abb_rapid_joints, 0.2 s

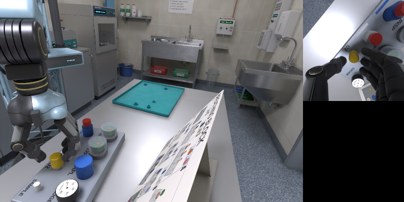R joints 9 45 -15 89 17 48 -97, 771 -229 105, 2 4 -100, 41 91 5, 37, tips 0 -31 176, 30 29 178, 0 29 178, -30 29 178. Torso joints 551. Base. Camera 1180 -348 439, -55 72 -43, 78 63 6
MoveAbsJ [9.0,44.6,-14.7,88.9,17.4,48.4,-96.9], vmax, fine, tool0;
g_MoveTo 37.0;
Set_thumb [0.0,-31.0,175.9];
Set_index [30.3,28.6,177.9];
Set_middle [0.0,29.3,178.4];
Set_ring [-30.3,28.7,177.7];
Set_torso [551.1];
Set_base [0.0,0.0,0.0];

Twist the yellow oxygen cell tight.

MoveAbsJ [12.8,45.0,-9.2,87.4,12.3,49.8,-117.5], vmax, fine, tool0;
Set_thumb [0.0,-31.6,175.5];
Set_index [30.3,28.0,177.7];
Set_middle [0.0,29.0,178.3];
Set_ring [-30.3,28.8,177.7];
Set_base [0.1,0.0,0.0];
